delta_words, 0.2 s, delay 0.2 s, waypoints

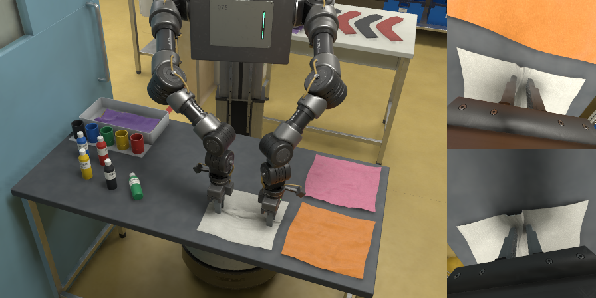R 1 1129 1158, 0 100 0, 32 0 95, 20. L 170 1129 1100, 0 100 0, -32 0 -95, 20. Base. Camera 1142, 1 61 80, 100 -1 0

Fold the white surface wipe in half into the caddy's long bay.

R down 1 near 1 tipaway 0 open 3 L down 1 near 1 tipaway 1 close 1 B500500500
